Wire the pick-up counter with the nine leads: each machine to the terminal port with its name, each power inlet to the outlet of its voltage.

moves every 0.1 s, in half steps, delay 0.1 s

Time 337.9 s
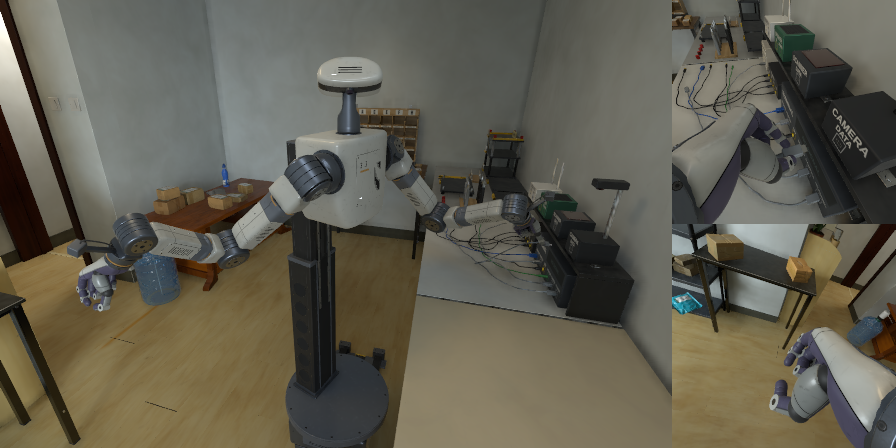C523 R362626410485594470411500546011t517528606i517566608m507543574r490540566l479539559e421623479 L680635519559579483473500404003t515466624i516441625m506455563r490457556l478459551e601631564

L521504494500502500500
L534508489
L542510487502504498500
L542508487
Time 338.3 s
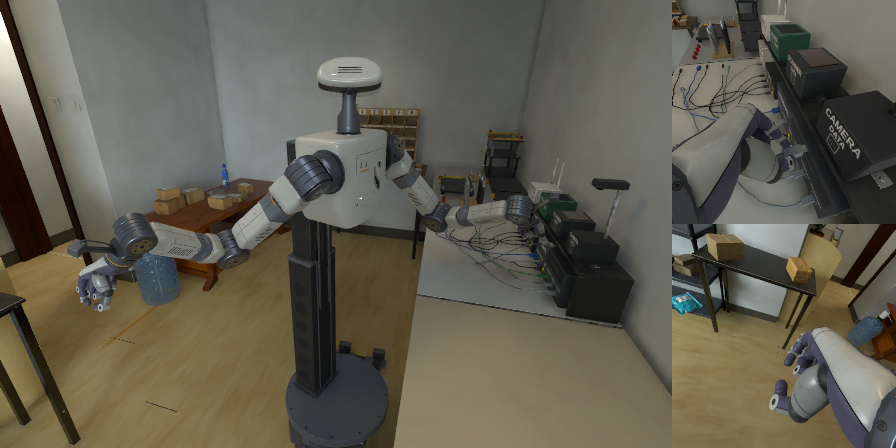C523 R362626410485594470411500546011t517528606i517566608m507543574r490540566l479539559e421623479 L685637518558579483472500404003t515466624i516441625m506455563r490457556l478459551e603630561

L536504488
L527500490
L517500494
L508500498
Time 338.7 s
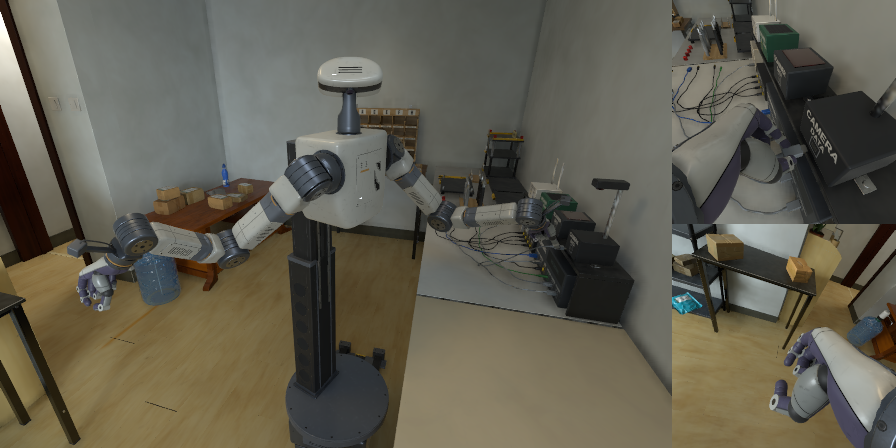C523 R362626410485594470411500546011t517528606i517566608m507543574r490540566l479539559e421623479 L692637516559579483471501404003t515466624i516441625m506455563r490457556l478459551e605628559

hold
L500500500
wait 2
L502500498
L505500497
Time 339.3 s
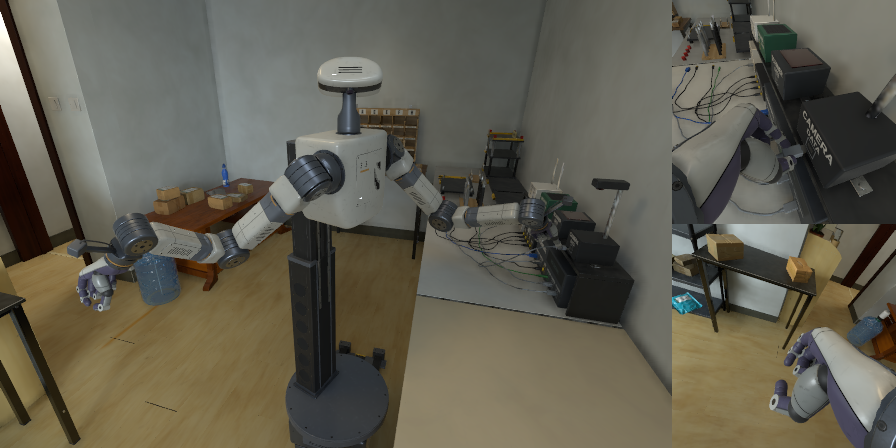C523 R362626410485594470411500546011t517528606i517566608m507543574r490540566l479539559e421623479 L693637515559579483471501404003t515466624i516441625m506455563r490457556l478459551e606627558

L507502496
L509502496
L509500496
L510498498
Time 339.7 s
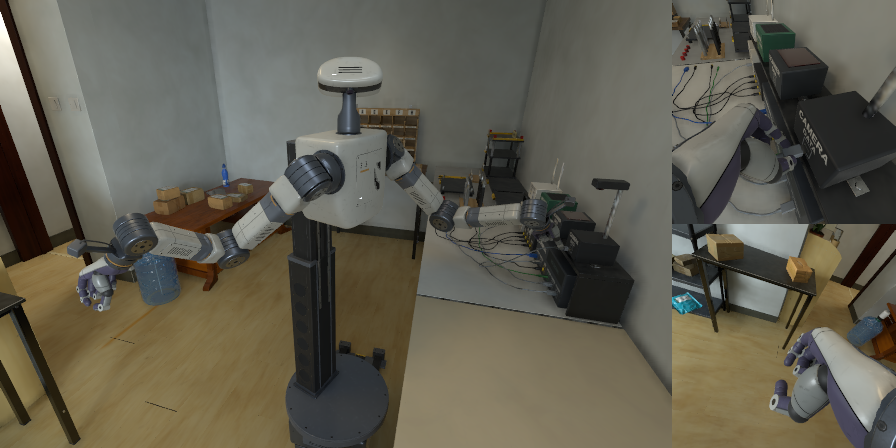C523 R362626410485594470411500546011t517528606i517566608m507543574r490540566l479539559e421623479 L695638514559579483471501404003t515466624i516441625m506455563r490457556l478459551e606627557

L510500498t506472488i506528487e508492500
hold
L500502500
hold
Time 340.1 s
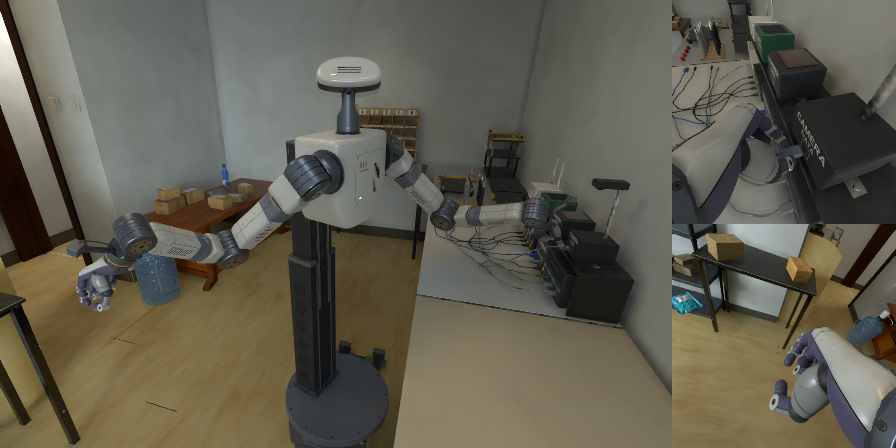C523 R362626410485594470411500546011t517528606i517566608m507543574r490540566l479539559e421623479 L695637514559579483471501404003t514466624i516441625m506455563r490457556l478459551e607626557

hold
hold
hold
hold
L506502499500496500500t506467484i507532483
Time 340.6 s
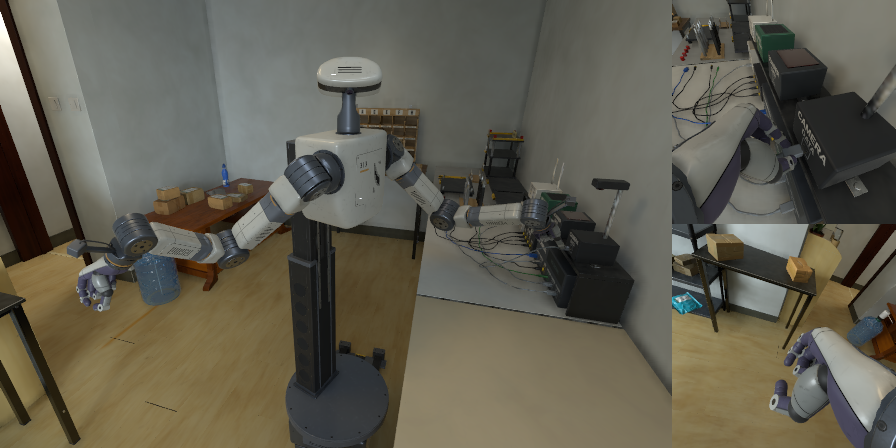C523 R362626410485594470411500546011t517528606i517566608m507543574r490540566l479539559e421623479 L695637514559579483471501404003t516466624i516441625m506455563r490457556l478459551e607626557

L507500496500492500500t506463481i508536480
L509500494500490500500t507463480i508537479
L513502495500490500500t507463480
L515502495500490500500
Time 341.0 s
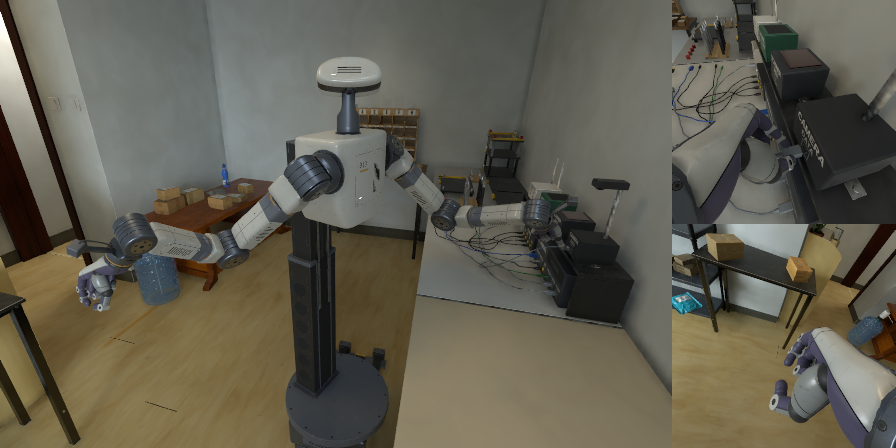C523 R362626410485594470411500546011t517528606i517566608m507543574r490540566l479539559e421623479 L695637514560579485475501403002t514465624i516440625m506455563r490457556l478459551e608625555

L515504495500490500500
L513508493t510465482
L511510496t511467483i508537479
L509506496498500500500
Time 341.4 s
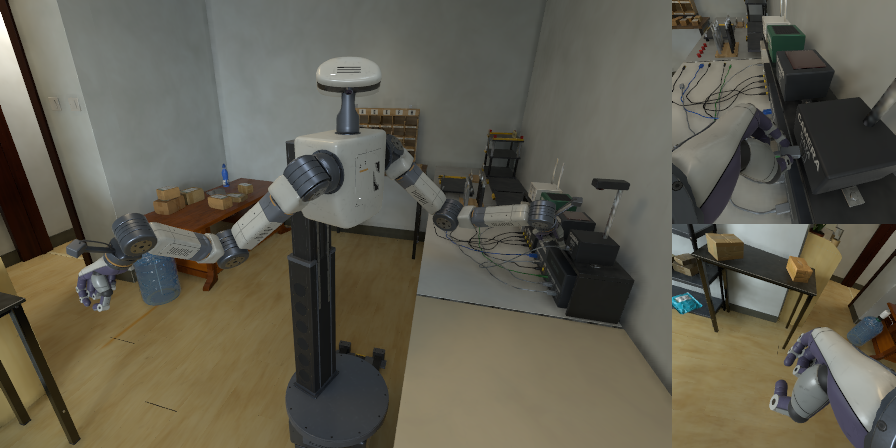C523 R361626411485594470411500546011t517528606i517566608m507543574r490540566l479539559e421623479 L696637514560579489481501402001t511463623i515439626m506455563r490457556l478459551e608624552

L511502496t512468484i508537480
L511496496
L511496496
L511502496
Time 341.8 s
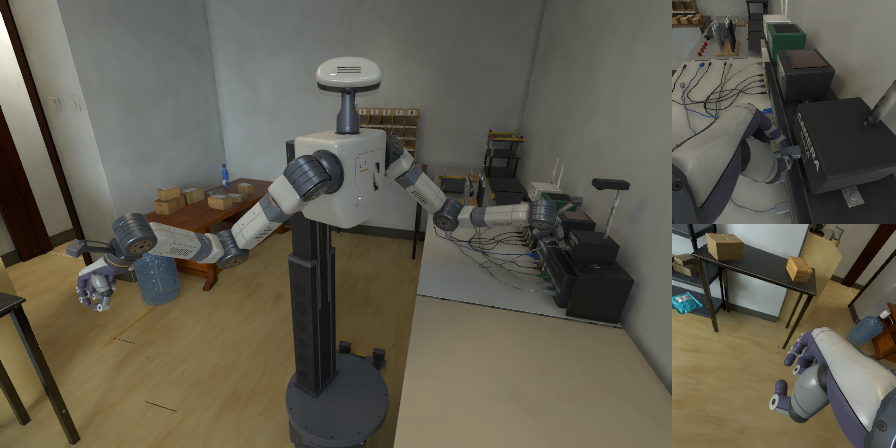C523 R361626411485594470411500546011t517528606i517566608m507543574r490540566l479539559e421623479 L696637514560579489481500402001t512464623i515439626m506455563r490457556l478459551e609624551

L511508496
L511512496t512468484i508536481
L511514496
L511510496
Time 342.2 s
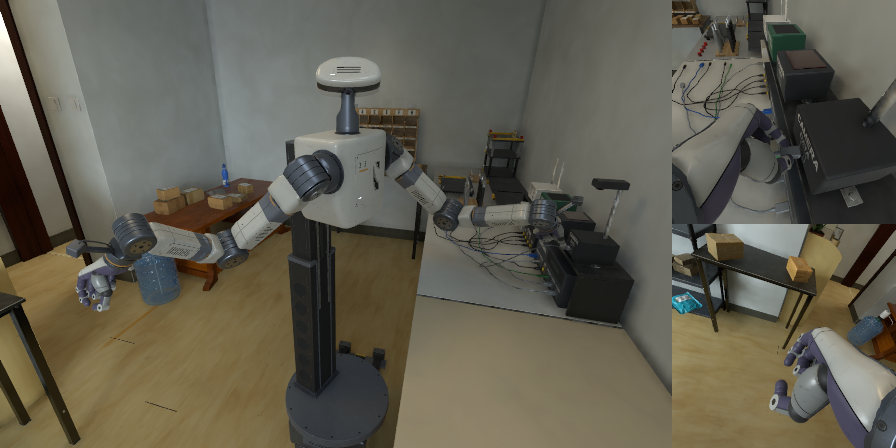C523 R361626411485594470411500546011t517528606i517566608m507543574r490540566l479539559e421623479 L696637514560579489481500402001t512464623i515439626m506455563r490457556l478459551e608624551

L511502496
L513498495
L513496495
L511502496
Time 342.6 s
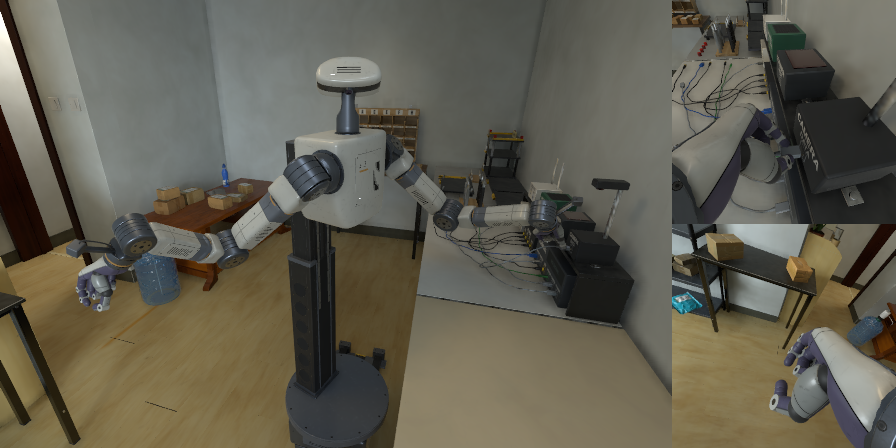C523 R361626411485594470411500546011t517528606i517566608m507543574r490540566l479539559e421623479 L696637514560579489481500402001t512464623i515439626m506455563r490457556l478459551e609624551

L511508496
Lt513468484
hold
hold
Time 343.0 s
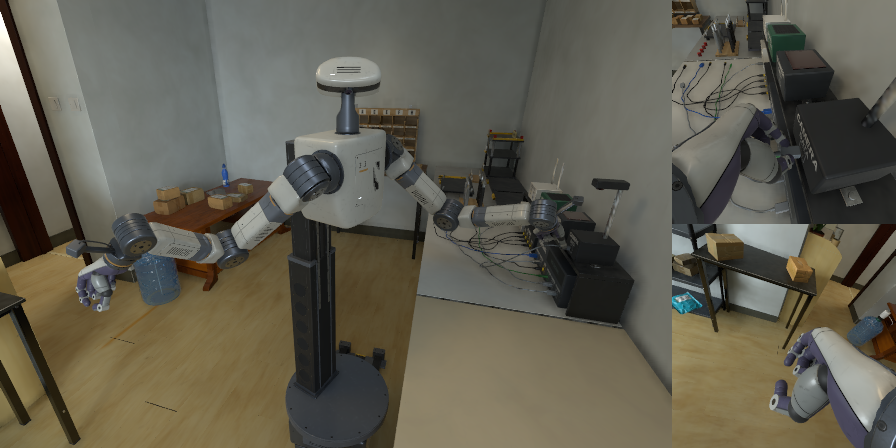C523 R361626411485594470411500546011t517528606i517566608m507543574r490540566l479539559e421623479 L696637514560579489481500402001t513464623i515439626m506455563r490457556l478459551e609624551

L513508495
L513510493
L515512493500498500500
L515514493500496500500
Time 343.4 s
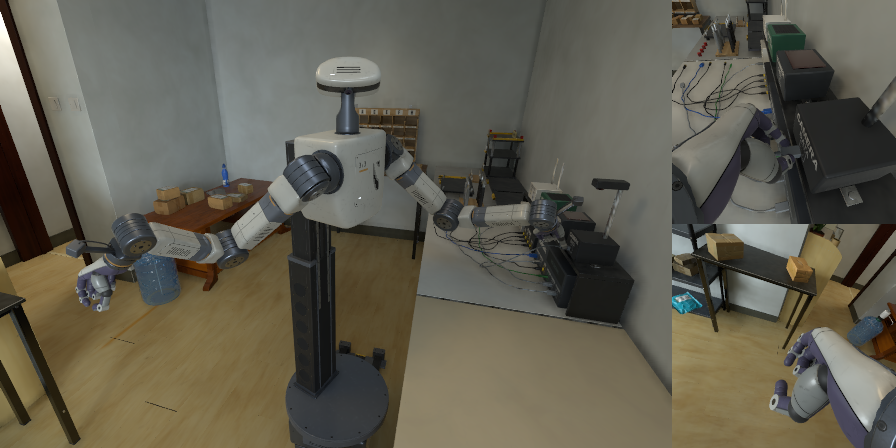C523 R361626411485594470411500546011t517528606i517566608m507543574r490540566l479539559e421623479 L696637514560579489481500402002t514464623i515439626m506455563r490457556l478459551e609624551

L515510495
L514504497
L514500497
L514498497
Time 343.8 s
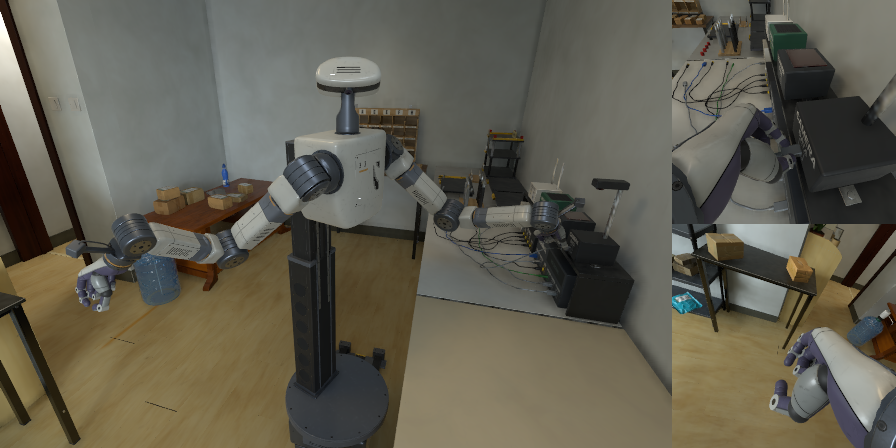C523 R361627410485594470411500546011t517528606i517566608m507543574r490540566l479539559e421623479 L696637513560579490483501401002t515464623i515439626m506455563r490457556l478459551e609624549

L514502497i508537480
L514506497500500498500
L514510497
L514512497
